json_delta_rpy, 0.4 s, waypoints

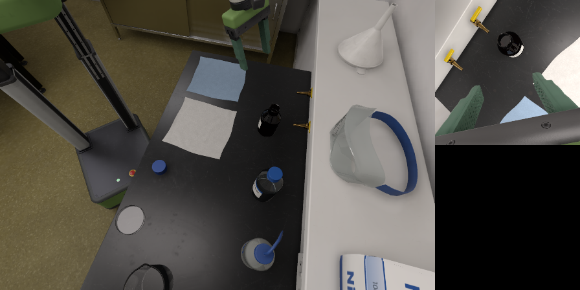R 526 632 282, 27 22 -94, 12 -97 -20, 75. Camera 907 277 696, -40 25 -88, 51 86 1

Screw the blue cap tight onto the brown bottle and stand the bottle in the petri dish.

{"arm": {"position": {"x": 37.2, "y": 7.6, "z": 6.9}, "rotation": {"roll": -10.4, "pitch": -8.6, "yaw": 31.6}, "grip": 0.66}}
